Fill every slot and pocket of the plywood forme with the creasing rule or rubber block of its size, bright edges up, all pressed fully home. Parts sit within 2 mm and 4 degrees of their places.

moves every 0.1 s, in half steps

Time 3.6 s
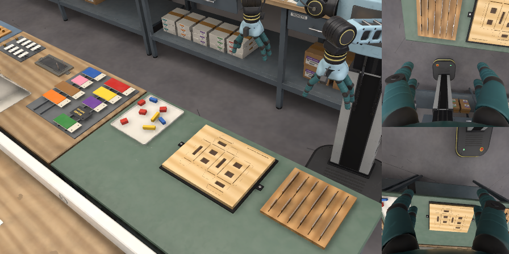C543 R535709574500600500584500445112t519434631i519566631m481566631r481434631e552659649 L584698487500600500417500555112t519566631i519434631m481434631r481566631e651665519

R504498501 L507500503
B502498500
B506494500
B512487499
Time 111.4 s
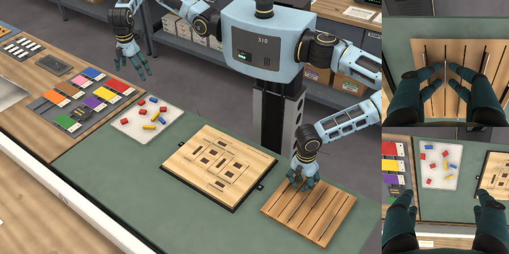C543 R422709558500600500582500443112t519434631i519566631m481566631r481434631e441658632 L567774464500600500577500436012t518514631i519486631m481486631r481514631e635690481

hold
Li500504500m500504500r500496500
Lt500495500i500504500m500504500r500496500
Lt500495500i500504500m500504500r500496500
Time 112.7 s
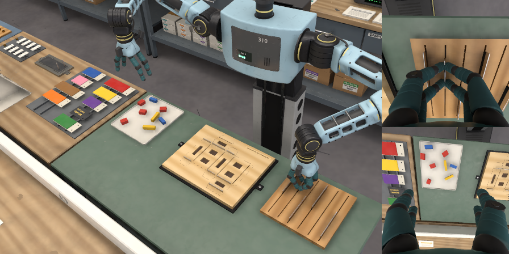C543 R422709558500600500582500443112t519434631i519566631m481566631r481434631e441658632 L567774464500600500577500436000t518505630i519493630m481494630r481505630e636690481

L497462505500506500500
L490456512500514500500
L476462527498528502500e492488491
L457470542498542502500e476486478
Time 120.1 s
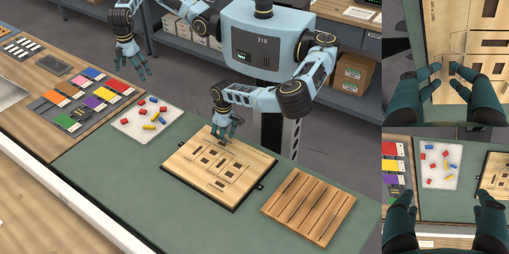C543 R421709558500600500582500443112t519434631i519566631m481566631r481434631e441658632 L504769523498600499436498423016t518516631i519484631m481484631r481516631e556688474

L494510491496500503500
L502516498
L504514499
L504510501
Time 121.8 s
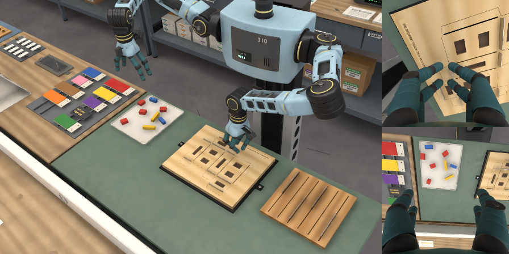C543 R421709558500600500582500443112t519434631i519566631m481566631r481434631e441659632 L517766503496600498415496448010t518513631i519487630m481487630r481513630e579683466

L583500398500542498500e617488495
L586500399500542498500e618492503
L586500399500542498500
L586500399500544498500
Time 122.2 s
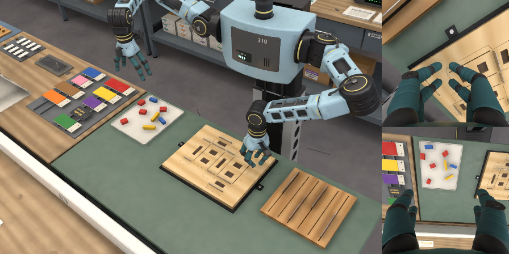C543 R421709558500600500582500443112t519434631i519566631m481566631r481434631e441659633 L531766485496600500404496472012t518514631i519486631m481486631r481514631e601681466

L583500398497544496500
L583500398497542496500
L583500398498542498500
L585500397500542498500
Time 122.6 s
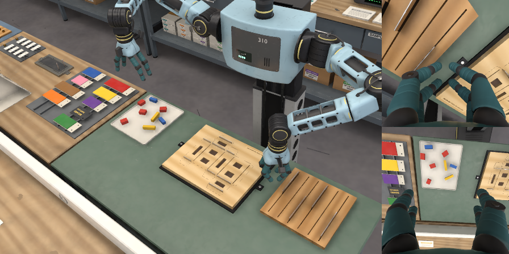C543 R421709558500600500582500443112t519434631i519566631m481566631r481434631e441659632 L545766467497600500400497498012t518514631i519486631m481486631r481514631e618683470

L585500397499542496500
L585500397497542496500
L583500398497542496500
L583500398498542498500
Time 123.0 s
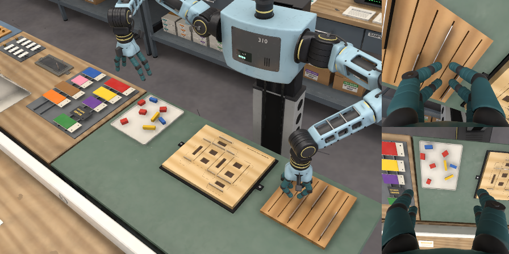C543 R422709558500600500582500443112t519434631i519566631m481566631r481434631e441659632 L560766449498600501403498524012t518514631i519486631m481486631r481514631e628685475

L583500398498542498500
L582498400498542498500
L574498412497542496500
L562500426497542496500
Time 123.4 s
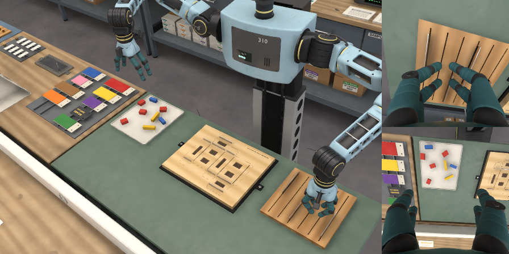C543 R422709558500600500582500443112t519434631i519566631m481566631r481434631e441659632 L574766431499600501412498548012t518514631i519486631m481486631r481514631e630686477

L543504448498536498500
L528508464498528498500
L513506483498516498500
L505502493498508498500
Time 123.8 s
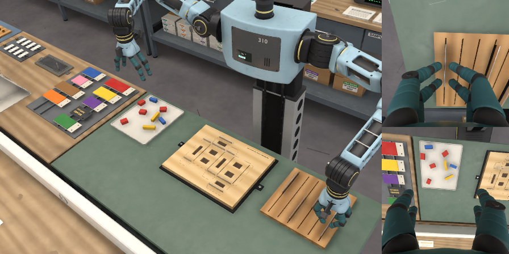C543 R422709558500600500582500443112t519434631i519566631m481566631r481434631e441659632 L580768423500600501423499563012t518514631i519486631m481486631r481514631e629687476

hold
hold
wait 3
L501500504
L499500504
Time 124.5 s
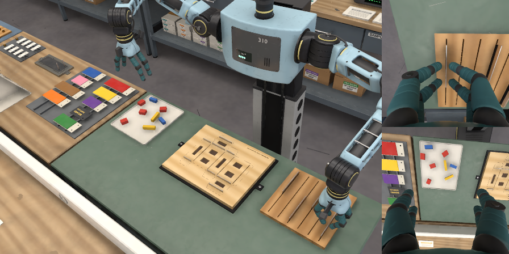C543 R422709558500600500582500443112t519434631i519566631m481566631r481434631e441659632 L580768423500600500423500564012t518514631i519486631m481486631r481514631e629687476

hold
hold
L500498502
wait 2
L502512502
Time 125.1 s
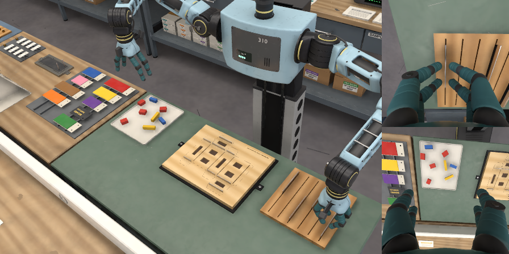C543 R422709558500600500582500443112t519434631i519566631m481566631r481434631e441659632 L580768423500600500423500564012t518514631i519486631m481486631r481514631e629687476

L502526502
L503536504
L500532502
L500522502
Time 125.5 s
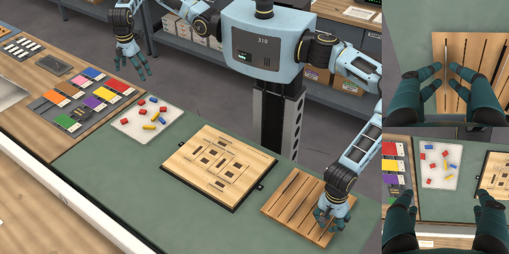C543 R422709558500600500582500443112t519434631i519566631m481566631r481434631e441659632 L580774423500600501423500564012t518514631i519486631m481486631r481514631e628688475

hold
hold
hold
Lt500494500i500505500m500505500r500496500
hold
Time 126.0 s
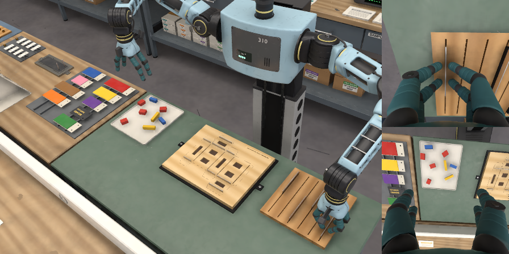C543 R422709558500600500582500443112t519434631i519566631m481566631r481434631e441659632 L580774423500600500423500564007t518511632i519488631m481488631r481513631e627688475

Lt500494500i500505500r500496500
Lt500494499i500505500m500505500r500496500
Lt500496500i500505500m500505500r500496500
Lt500499500i500501500m500505500r500496500
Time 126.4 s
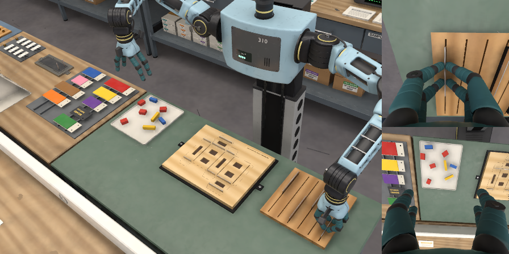C543 R422709558500600500582500443112t519434631i519566631m481566631r481434631e441659632 L580774423500600500423500564000t518507632i519492632m481492632r481508631e627688475

Lm500499499r500496500
Lt500493497i500509496m500508496r500494497
Lt500484491i500522488m500521488r500481489
Lt500477486i500533478m500532479r500471480
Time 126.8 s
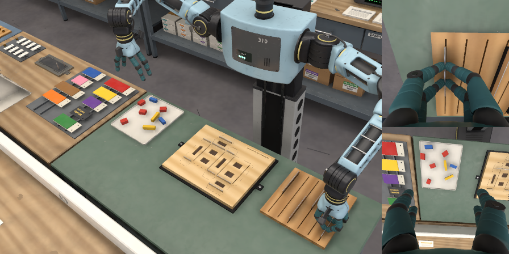C543 R422709558500600500582500443112t519434631i519566631m481566631r481434631e441659632 L580774423500600500423500564000t518505631i519493631m481493631r481506630e627688475

L502496502t500476485i500534475m500534476r500470478
L502482502i500534476
L501468504
L492458510m500532477
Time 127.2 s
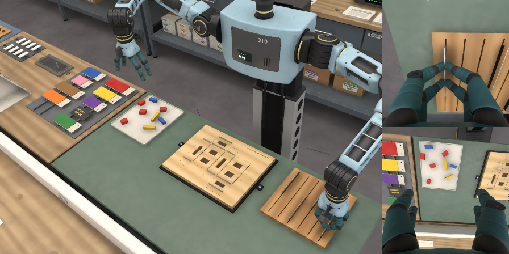C543 R422709558500600500582500443112t519434631i519566631m481566631r481434631e441659632 L580771423500600500423500564000t518505631i519493631m481494630r481506630e628688475

L481458520
L460464538e496486499
L438474554
L417484572502500500500
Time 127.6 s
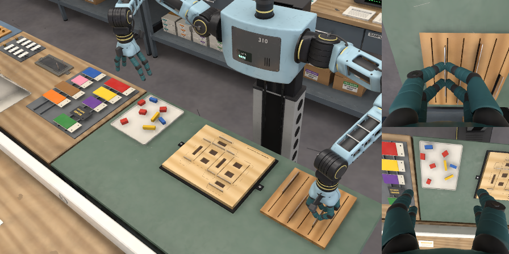C543 R422708558500600500582500443112t519434631i519566631m481566631r481434631e441658632 L572765430500600500423500564000t518505631i519493631m481494630r481505630e629686476

L405492584
L398496591502500500500
L397498594502500500500e444486471
L395500596504500499500
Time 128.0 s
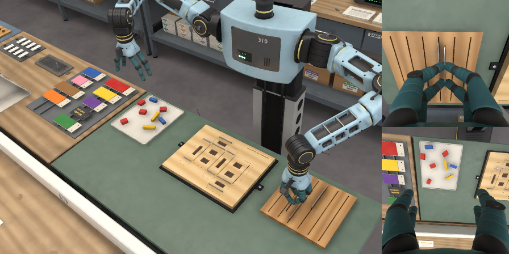C543 R422709558500600500582500443112t519434631i519566631m481566631r481434631e441658632 L554765446501600500423501564000t518505631i519493631m481494630r481505630e622684472

L395500594
L395498594
L395498594502500500500
L397498594e396494478
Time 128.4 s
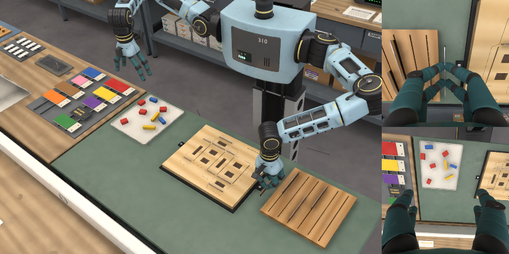C543 R421709558500600500582500443112t519434631i519566631m481566631r481434631e441658632 L535765462502600501423501564000t518505631i519493631m481494630r481505630e608682467

L397500594e394492485
L397500594502500502500
L395498592502500502500
L395498592
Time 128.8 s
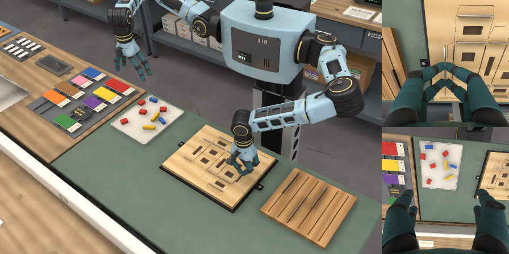C543 R421709558500600500582500443112t519434631i519566631m481566631r481434631e441659632 L517765478503600502423501564000t518505631i519493631m481494630r481505630e588682465

L395498592502500500500
L397500594
L397498594502500502500
L397498592502500502500e388510544
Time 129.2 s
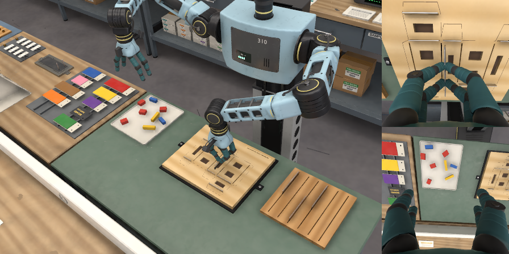C543 R421709558500600500582500443112t519434631i519566631m481566631r481434631e441659632 L498765495504600503423501564000t518505631i519493631m481494630r481505630e567684469

L398498589
L409498581502500502500
L425500568
L448506548
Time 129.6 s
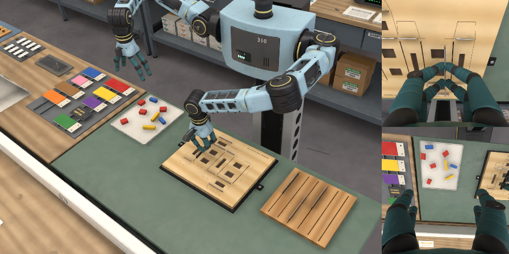C543 R421709559500600500582500443112t519434631i519566631m481566631r481434631e441658632 L483765509505600504423501564000t518505631i519493631m481494630r481505630e550686479

L465512529
L482510513500500502500
hold
hold
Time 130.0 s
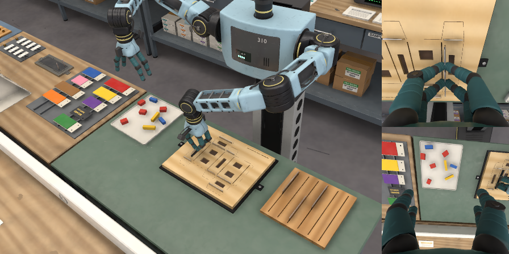C543 R421709558500600500582500443112t519434631i519566631m481566631r481434631e441658632 L479767511504600504423500564000t518505631i519493631m481494630r481505630e545688482

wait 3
L504498499
L506498499t500478487i500534475r500471479
hold
hold
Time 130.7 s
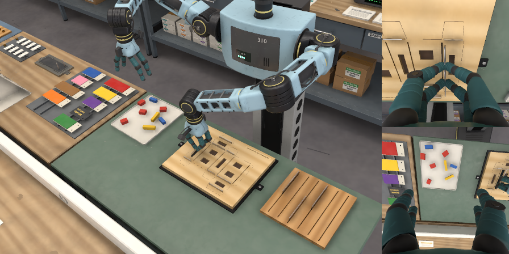C543 R421709558500600500582500443112t519434631i519566631m481566631r481434631e441658632 L479767511504600504423500564000t518505631i519493631m481494630r481505630e545688482

hold
hold
L504504499
L508508497
L509510496502502500500
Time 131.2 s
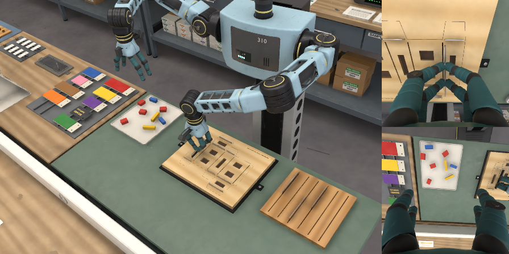C543 R421709558500600500582500443112t519434631i519566631m481566631r481434631e441658632 L480768511504600504423500564000t518505631i519493631m481494630r481505630e546688482

L509510496
L509510496
L508510497500502500500
L506508499
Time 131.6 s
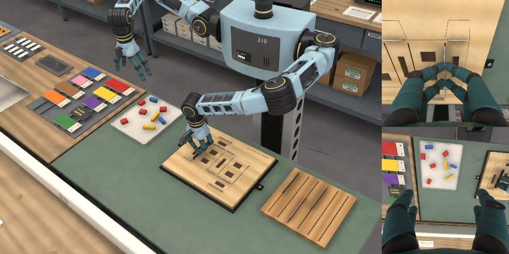C543 R421709558500600500582500443112t519434631i519566631m481566631r481434631e441658632 L481770510504600505424500565000t518505631i519493631m481494630r481505630e546689481

L506506499
L506502497
L506500497
L504500497
L500502500
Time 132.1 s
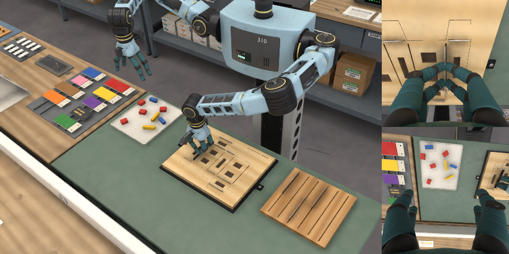C543 R421709559500600500582500443112t519434631i519566631m481566631r481434631e441658632 L481770510504600505425500566000t518505631i519494631m481494630r481505630e547690481

L498502500
L498502500
L502502498
L504504499
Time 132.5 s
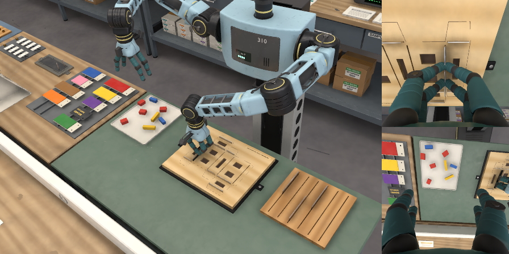C543 R421709558500600500582500443112t519434631i519566631m481566631r481434631e441658632 L481771510505600505424500565000t518505631i519493631m481494630r481505630e546690482

L504504499498500502500
L504506501495500505500
L505508503493500505500
L507508503
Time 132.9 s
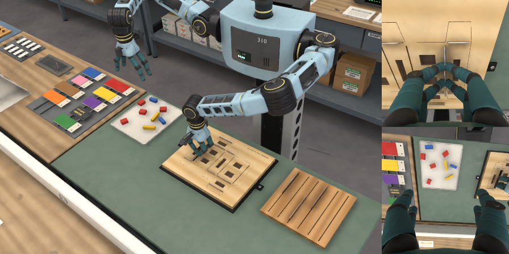C543 R421709558500600500582500443112t519434631i519566631m481566631r481434631e441658632 L481772510502600503424500565000t518505631i519493631m481494630r481505630e546690481

L504504501
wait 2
Lt500480489i500532478m500530480r500473482
Lt500491495i500516492m500515492r500487493
Lt500501500i500499500m500499500r500501500
